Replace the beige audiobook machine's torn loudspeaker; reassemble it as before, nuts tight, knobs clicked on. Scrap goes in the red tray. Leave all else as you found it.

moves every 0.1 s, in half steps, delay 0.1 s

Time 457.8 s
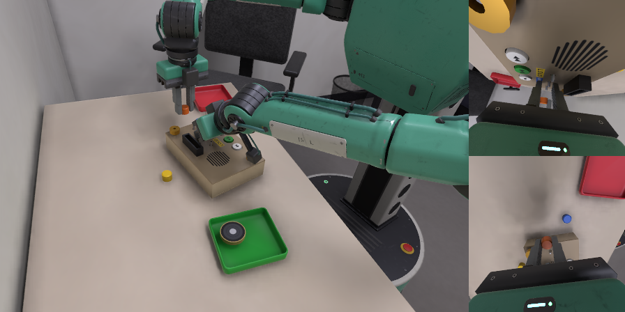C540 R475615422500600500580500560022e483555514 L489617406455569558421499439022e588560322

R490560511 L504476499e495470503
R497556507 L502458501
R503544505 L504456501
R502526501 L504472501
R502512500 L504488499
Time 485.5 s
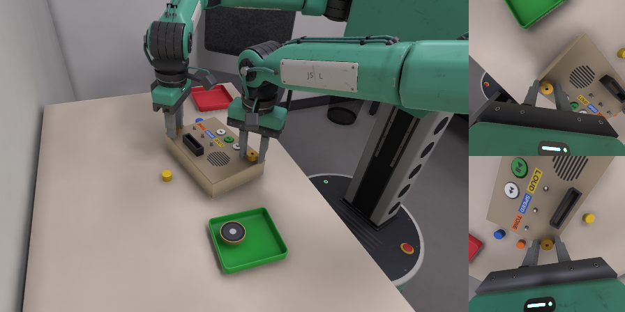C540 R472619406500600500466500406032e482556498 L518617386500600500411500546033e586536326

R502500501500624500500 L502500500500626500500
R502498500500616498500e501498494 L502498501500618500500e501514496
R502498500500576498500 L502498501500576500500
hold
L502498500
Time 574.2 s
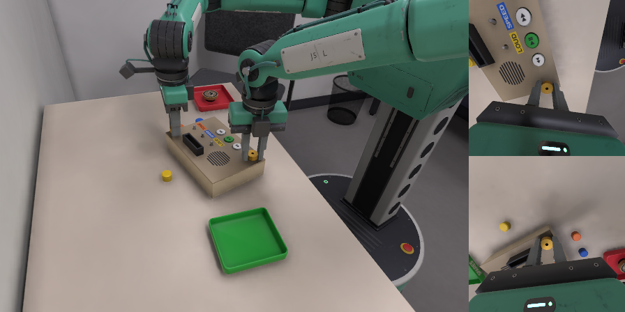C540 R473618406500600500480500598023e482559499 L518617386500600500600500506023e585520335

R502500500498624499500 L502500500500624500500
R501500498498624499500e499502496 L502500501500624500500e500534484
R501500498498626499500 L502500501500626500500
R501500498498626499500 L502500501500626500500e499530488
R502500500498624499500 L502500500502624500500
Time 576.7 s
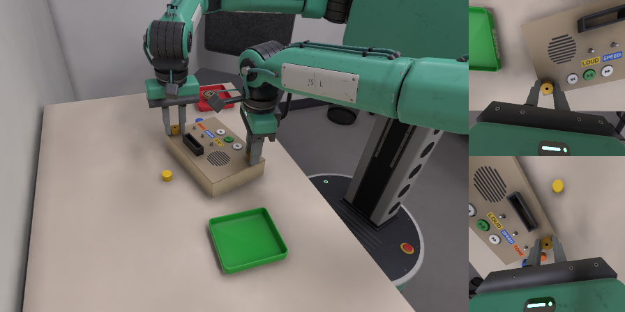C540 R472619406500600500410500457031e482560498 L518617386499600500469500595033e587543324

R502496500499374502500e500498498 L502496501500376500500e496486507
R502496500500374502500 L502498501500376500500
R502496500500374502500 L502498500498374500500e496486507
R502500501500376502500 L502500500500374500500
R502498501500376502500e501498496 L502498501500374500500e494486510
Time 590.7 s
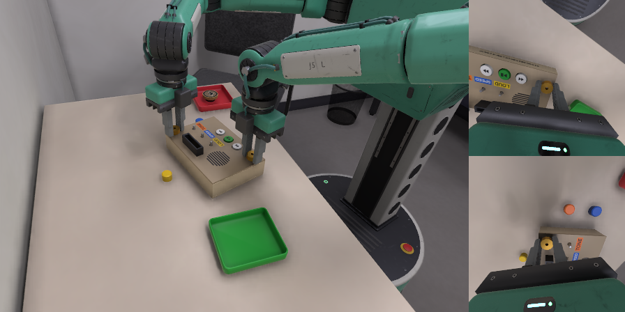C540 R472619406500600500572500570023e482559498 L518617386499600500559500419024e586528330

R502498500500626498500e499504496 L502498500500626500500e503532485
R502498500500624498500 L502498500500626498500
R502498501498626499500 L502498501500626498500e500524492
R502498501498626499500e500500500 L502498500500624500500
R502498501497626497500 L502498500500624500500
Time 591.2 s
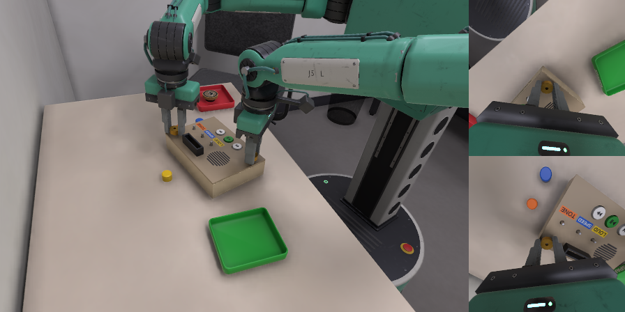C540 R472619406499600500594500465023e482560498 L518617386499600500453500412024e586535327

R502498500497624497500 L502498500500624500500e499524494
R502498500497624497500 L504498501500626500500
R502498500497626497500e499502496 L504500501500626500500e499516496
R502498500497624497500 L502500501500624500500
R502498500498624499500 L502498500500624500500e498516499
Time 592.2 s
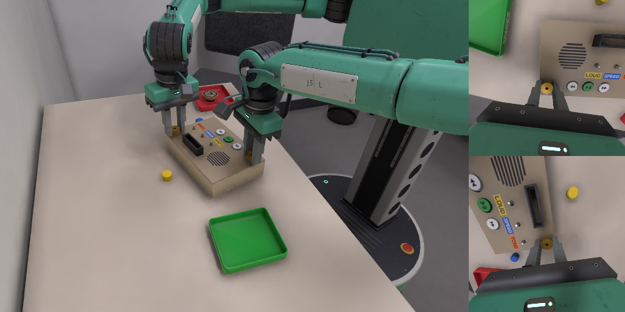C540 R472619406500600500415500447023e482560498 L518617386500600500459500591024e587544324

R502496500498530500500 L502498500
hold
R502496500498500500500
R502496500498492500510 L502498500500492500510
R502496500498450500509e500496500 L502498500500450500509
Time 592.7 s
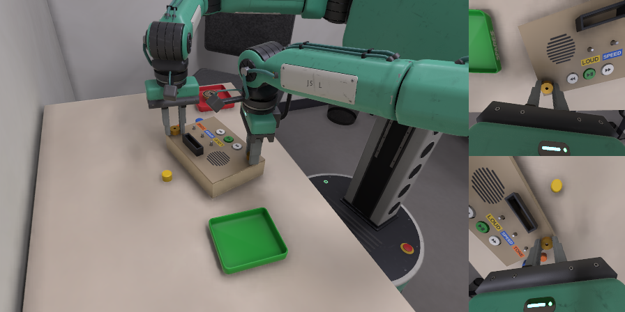C540 R472619406500600500405500468023e482561498 L518617386500600500481500598026e587544324

R502498500498404500500 L502498500500404500500
R502498501499380502500 L502498501500380500500e497490505
R502500501500376502500 L502498501500376500500
R502498500500376502500e501498494 L502498501500376500500e496486507
R504498499500376502500 L504498499500376500500
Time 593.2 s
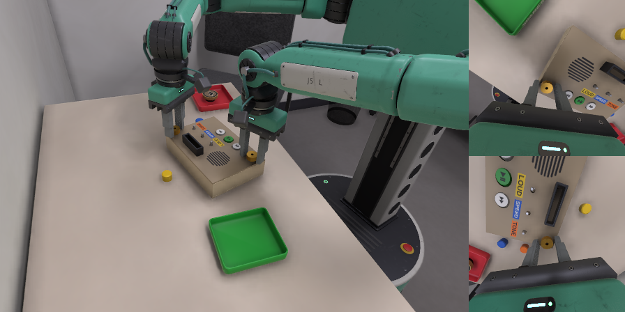C540 R472619406500600499466499406032e482560499 L518617386500600500411499546033e587542325

R504496499500376502500 L502498500500376500500e496486507
R502498501500376502500 L502498500500376500500
R502498500500376502500e501496494 L502498500500376500500e496482509
R502500501500374502500 L502498500500374500500
R502498500500374502500 L502498501500374500500
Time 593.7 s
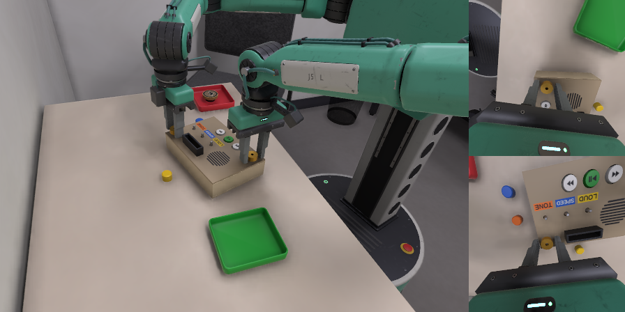C540 R472619406500600499569499428032e482560499 L518617386499600500419500441033e586537326

R502498500500374502500e501500494 L504498499500374500500e497486507
R502498500501376504500 L502498500500376500500
R502496501501376504500 L502498500500376500500e496478511
R502498501500376502500 L502498501500376500500
R502498500500374502500e501498496 L502496500500374500500e497476513
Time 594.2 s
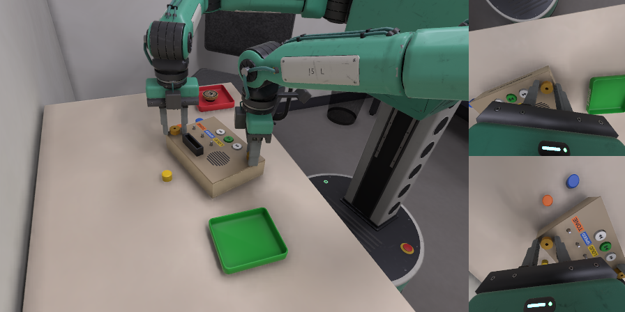C540 R472619406500600499595500531032e482560499 L518618386500600500518500402033e586533328

R502498500500374502500 L502498500500374500500
R502496500500376502500 L502498500500376500500e497476513
R502498500500376502500 L502498501500376500500
R502498500500376502500e501498496 L502498500500376500500e496474517
R504498501500374502500 L504498499500376500500
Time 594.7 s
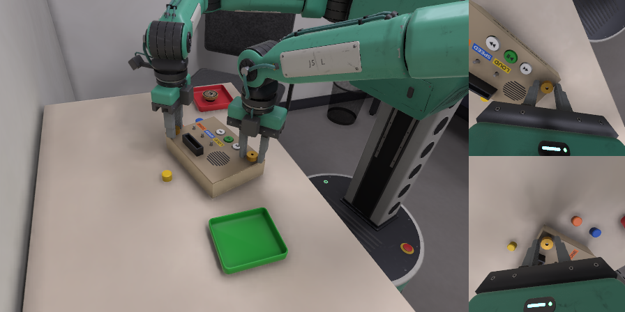C540 R472619406500600499513501599032e482559499 L518617386500600500596500473033e585526331

R502496500500382502500 L502498500500384502500
R502498500500424502500 L502498500500424500500e497484513
R502498500 L502498500500470500500
hold
hold
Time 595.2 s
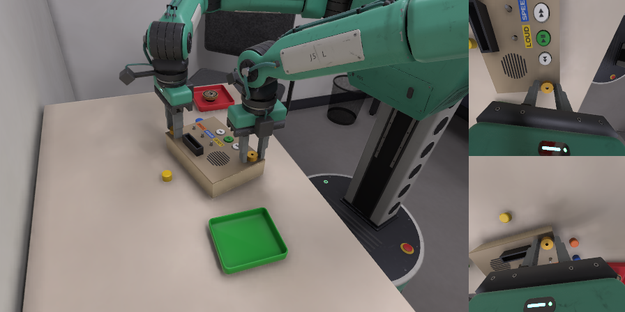C540 R472619406500600500449500586032e482560498 L518617386500600500592500539033e585520335

R502498500500550500468e499496496 L502498500500550500468e498504499
R502498500500598498500 L502498501500600500500e500532482
R502498500500622498500 L502500501500624500500
R504498499500624498500e500502498 L502500500500624500500e501542477
R504498499498626499500 L502500500500624500500
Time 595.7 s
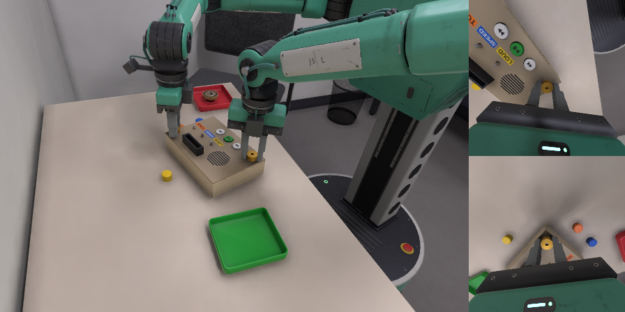C540 R472619406500600500513500599023e482559498 L518617386500600500596500473024e585524332

R504496499498626499500 L504500499500624500500e501530485
R504496499500624498500 L504500499502624500500
R502496500500624498500e499500496 L504500499502624500500e501528487
R502496500498626499500 L502500500500626500500
R502496500498624499500 L502500500500626500500e502526489
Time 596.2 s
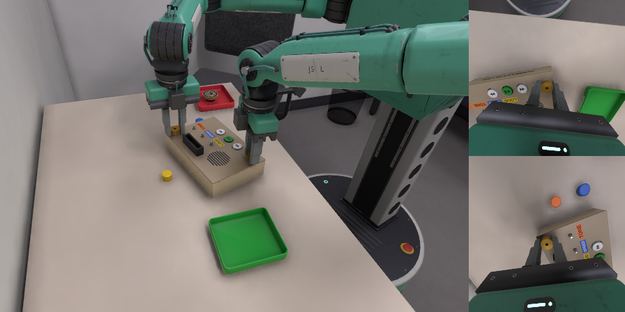C540 R472619406500600500595500531023e482559498 L518617386500600500518500402024e586531328

R502496500500624498500 L502500500502624500500
R502496500499624496500e499500496 L504500499502624500500e500524492
R502496500497626497500 L504500501500624500500
R502496501497626497500 L504500501500624500500e501520494
R502496501498626499500 L504500499500626498500
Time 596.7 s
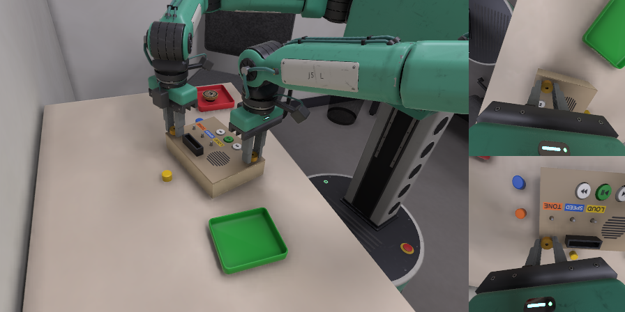C540 R472619406500600500570500428023e482559498 L518617386499600500420499440024e586537326

R502496501498626499500e500502498 L502500500500626498500e499520496
R502496500497624497500 L504500499500624498500
R502496500497624497500e500500498 L504498501500624498500e499518496
R502496500498624499500 L504498501500626498500
R502496500498626500500 L502498500500626498500e498516499
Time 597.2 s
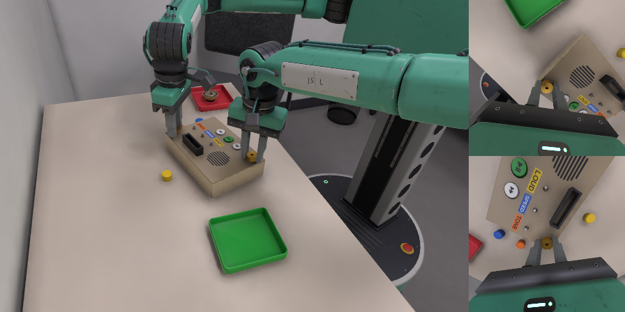C540 R472619406500600500466500406023e482560498 L518617386499600500411499546024e587541325

R504496499498626499500 L504500499500626498500e500512498
R504496499498616499500 L504498499500616498500
R502496500498576500500 L502498501500576498500
R502496500
R502498500500498500500 L502498500500498500500
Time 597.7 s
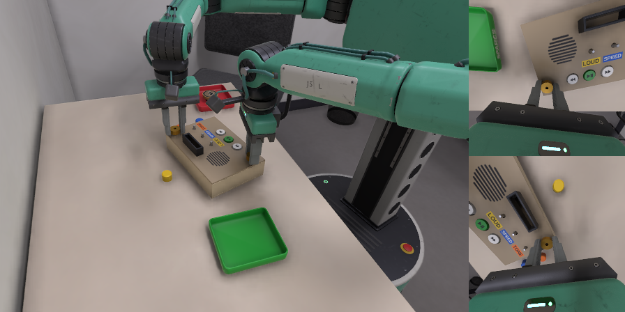C540 R472619407500600500406500467023e482561499 L518617385500600500480500598024e587545324

hold
hold
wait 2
R502498501500506500500 L502498500500506500500
R502498501500514500500 L502498500500514500500
R502498501500522500500 L502498501500522500500
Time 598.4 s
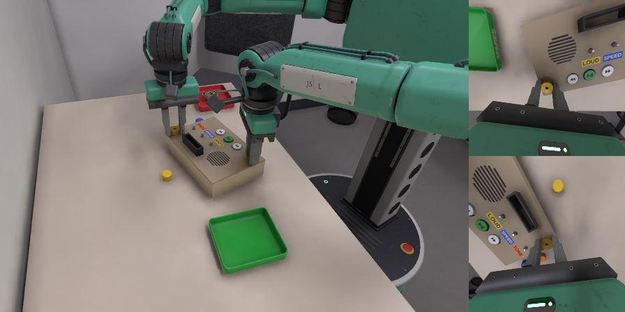C540 R472619406500600500406500466023e482561499 L518617385500600500479500598024e587545324

R502498500500522500500 L502498501500522502500
R502498500500516500500 L502498501500516502500
hold
hold
R501498498500504500511 L503498503500504500540
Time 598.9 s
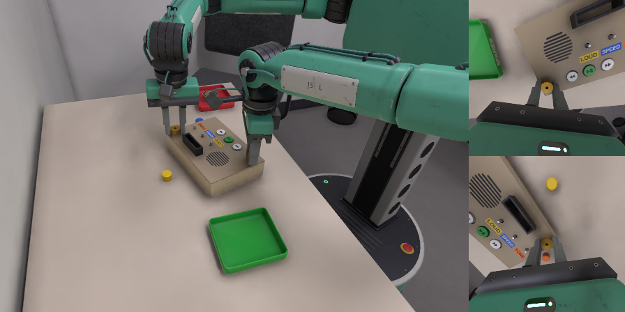C540 R473619407500600500403500477023e482561499 L518617385499600500491500600024e587545323

L503498503500504500540
L503498503502502500540
L504498501502500500523
L504498501500500500500
L502498501
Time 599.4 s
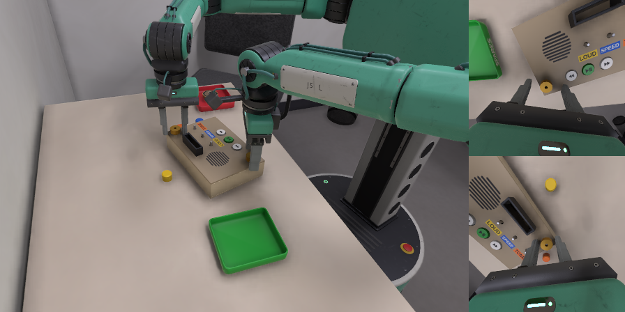C540 R472619406501600500402501479034e482561498 L518617385500600501492499600064e587546323

hold
hold
L502498500
L502492500
R502494501 L502484500
R502482501 L504474499
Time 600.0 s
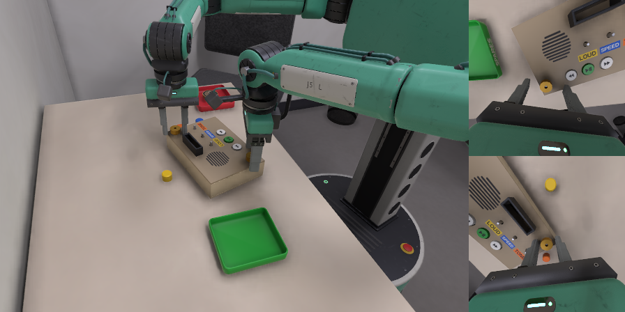C540 R472619406501600500402501479034e482562498 L518617385500600500492500600070e587545324

R502468501500496500500 L507466496e506480499
R503460503500482500500 L516458488
R503462505500464502500 L524454480
R503474512500436502500e499486506 L530448472
R502486516500412502500e499490513 L535442467
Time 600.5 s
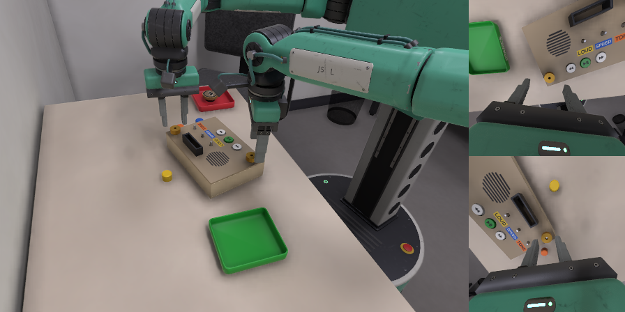C540 R472612407500600500406500467034e482559499 L521608383500600500492500600070e590540321

R501494520500398500500e500496516 L537442467
R503498522500394500500e500502516 L535444467
R503498520500394500500e499502515 L529452473
R503498520500394502500e499502515 L524462478
R501498520500392502500e499502515 L517474486
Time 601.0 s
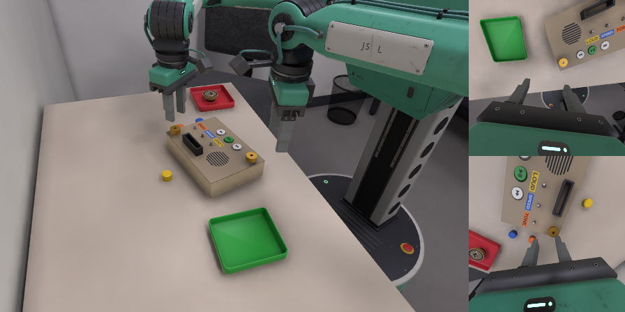C540 R473611412500600500465500406034e482557504 L529594375499600500492500600070e601533315

R501500520502392501500e501504514 L510484491
R501502520502394500500e501504514 L505492497
R501502520500394500500e501504514
R503502520500394502500e502502516
R503504522500392502500e502504518
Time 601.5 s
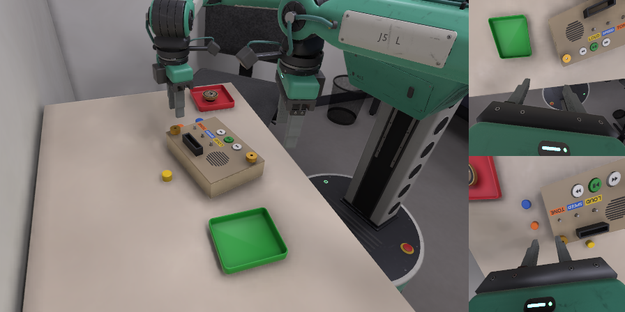C540 R472611417500600500557500418034e482558509 L531591373500600500492500600070e604532314

R501506522500392502500e502502518
R501510520502394500500
R502514518502394501500
R503520520500394502500
R501530520500400502500
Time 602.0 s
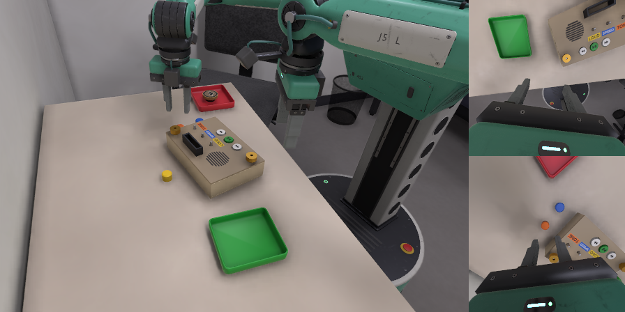C540 R472614422500600500600500499034e483559514 L531591373500600500492500600070e604532314

R502538516500414500500e502514510
R502538510500440500500e501510506
R501534506500468500500
R503520503500488502500
R502506501500496502500
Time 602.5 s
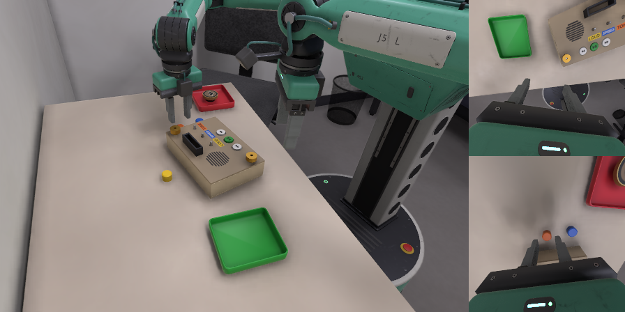C540 R472623426500600500580500560034e484562518 L531591373500600500492500600070e604532314

R502498500
hold
hold
R502504500
R502510500500502498500
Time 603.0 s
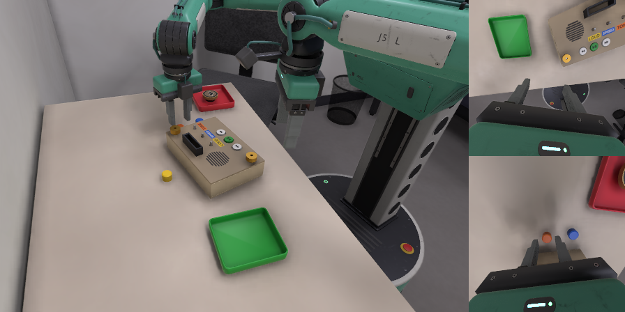C540 R472624426500600500579500561034e484562518 L531591373500600500492500600070e604532314

R502516500
R502520500
R504524499
R502522500
R502512500
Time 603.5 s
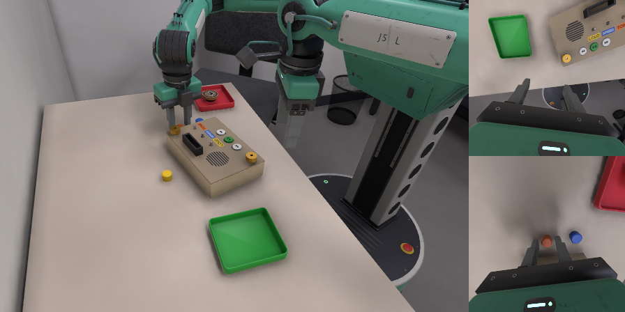C540 R472630426501600500579499561034e484565517 L531591373500600500492500600070e604532314

hold
hold
hold
R502498501500500502466
hold
hold
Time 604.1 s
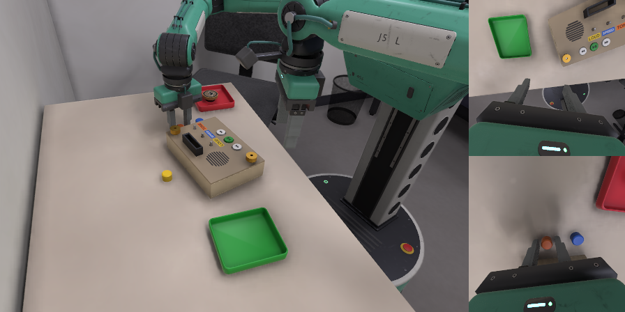C540 R472631426500600500579500561022e484566517 L531591373500600500492500600070e604532314

hold
R502490500
R502474500
R503456497
R508442492
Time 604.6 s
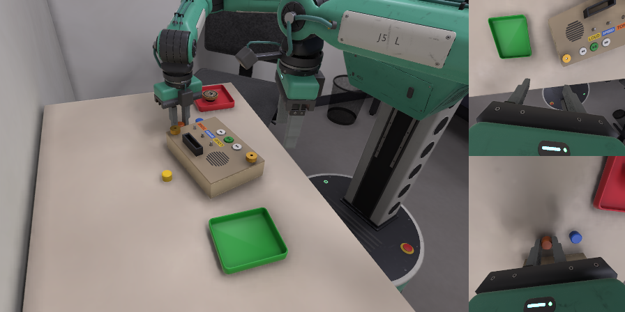C540 R472628426500600500579500561022e484565518 L531591373500600500492500600070e604532314

R513436487
R518436481e495470479
R530440468
R542442453
R545452446500500498500
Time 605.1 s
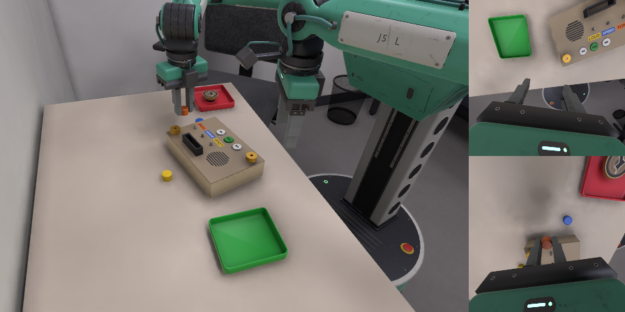C540 R477612420500600500579500561022e483558514 L531591373500600500492500600070e604532314

R537470458
R525484474
hold
hold
hold
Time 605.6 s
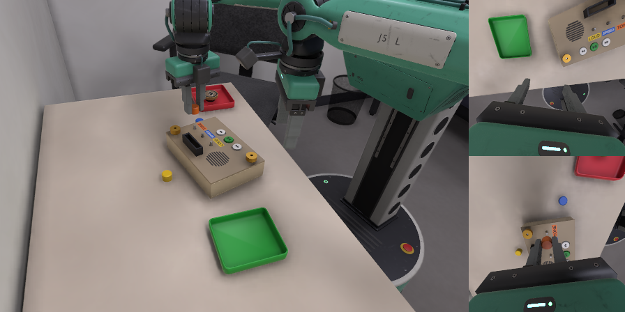C540 R483607413501600500579500561022e482556505 L531591373500600500492500600070e604532314

hold
hold
R502500500
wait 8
R502504501
R502510501500502500500
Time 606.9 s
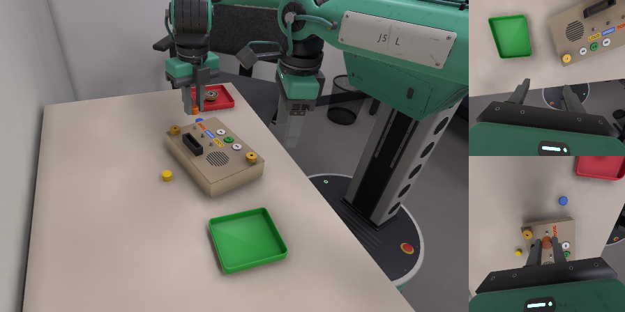C540 R483607413501600500579500561022e482556505 L531591373500600500492500600070e604532314

R502512501500504500500
R502512501500504500500
R502518501
R502526501
R502530500
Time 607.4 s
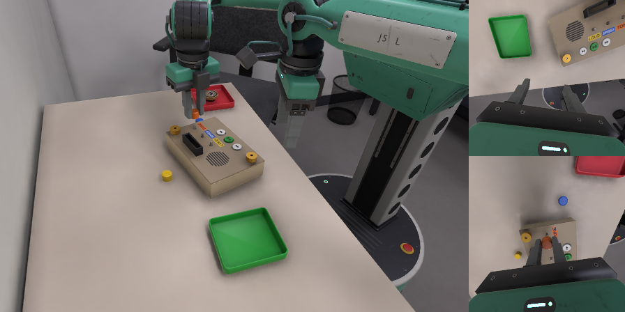C540 R483611413501600500581499559022e482558505 L531591373500600500492500600070e604532314

R502532500e500508498
R502530500e501508496
R502526501
R502526501 L502498501
R502528501
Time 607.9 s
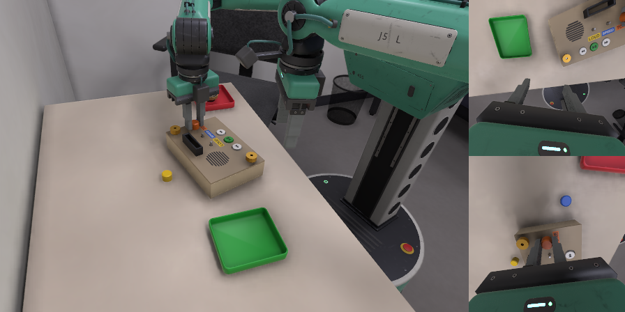C540 R483619413501600500581499559022e482560505 L531590373500600500492500600070e604531314

R502536501
R502544501
hold
R502542501
R502526501
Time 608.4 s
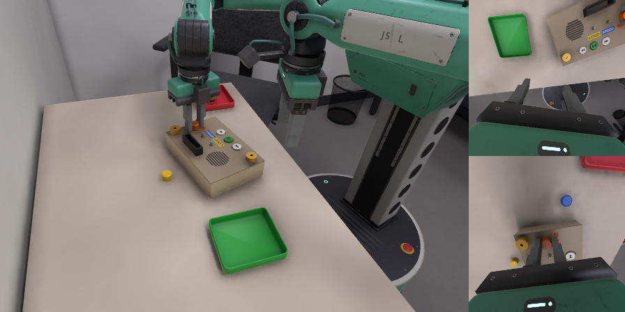C540 R483619413500600499581501559022e482561505 L532590373499600500492500600070e604531314

R503510503
R503506503
hold
R502506501
hold
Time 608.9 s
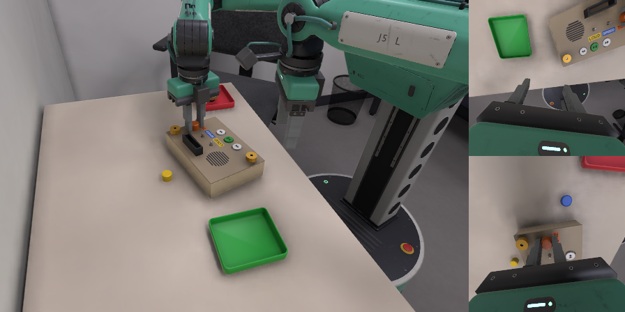C540 R483619413500600500581500559022e482561505 L531591373500600500492500600070e604531314

R502498501500500500500
hold
hold
hold
R502498501500500500513
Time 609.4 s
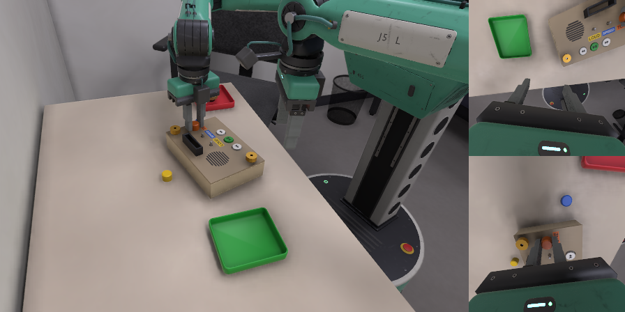C540 R483619413500600499581500559022e482561506 L531591373500600500492500600070e604531314

hold
hold
R502498500
hold
R502488500
R502476501502500500500
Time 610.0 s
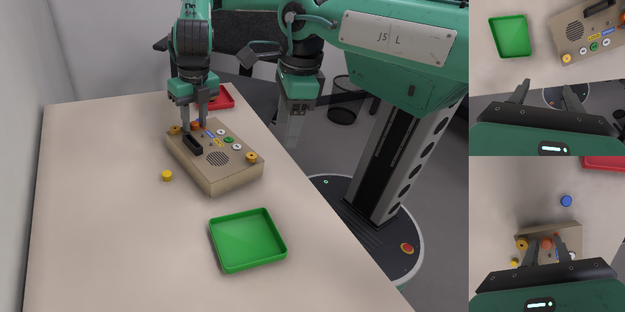C540 R483619413500600499581500559035e482561506 L531591373500600500492500600070e604531314

R503466512
R504464524
R504478552
R505502583500498500500
R505530593
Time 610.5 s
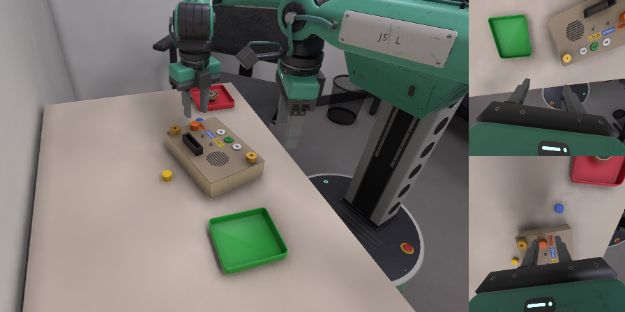C540 R484612420500600500581500559035e483558511 L531591373500600500492500600070e604531314

R503550583500498502500
R502554553
R504544524500498500500
R503524505e501502504
R502508500e499500494
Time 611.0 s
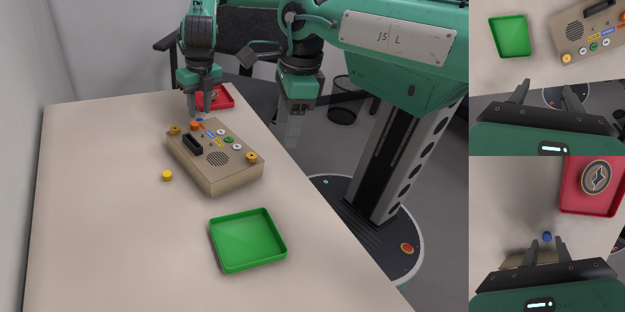C540 R484624435500600500580500561035e486563527 L531591373500600500492500600070e604531314

Re498500492
hold
hold
R504502499
R504508499
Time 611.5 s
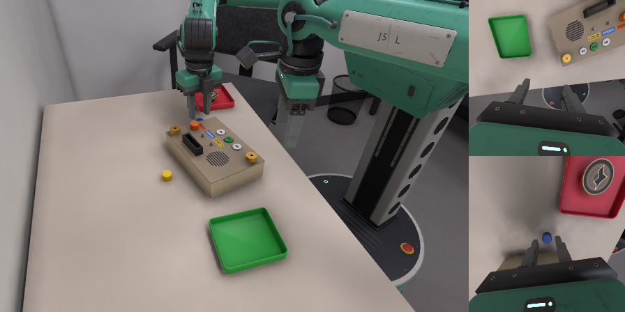C540 R484624435500600500580500561035e486563527 L531591373500600500492500600070e604531314

R504516499
R502520500
R502522500
R502522500
R502516500
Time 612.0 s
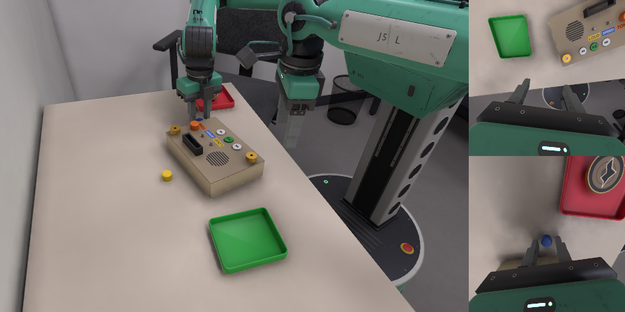C540 R485629435500600500580500561035e486565527 L531591373500600500492500600070e604531314

hold
hold
hold
R502498501500502500465
hold
hold
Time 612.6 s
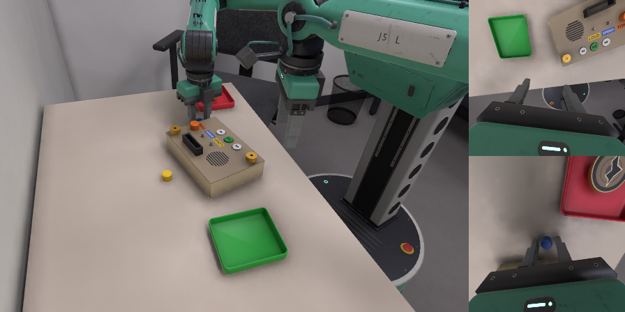C540 R485631435500600500580500560028e486566527 L531591373500600500492500600070e604531314

hold
R502492500
R502482500
R501464496
R504438489
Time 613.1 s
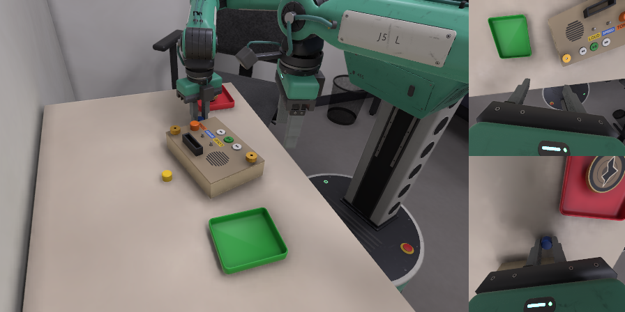C540 R485629435500600500580500560022e486565527 L531591373500600500492500600070e604531314

R506420474
R511414452e486466448
R513424431e483466426
R516440412500502502500e482472408
R519460405e487486400
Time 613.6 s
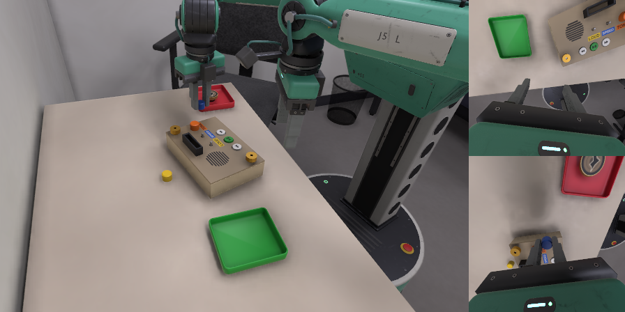C540 R486610423500600500580500560022e484558518 L531591373500600500492500600070e604531314

R518470410500502500500e493488407
R514484429
R508502457500502500500
R506512480
hold
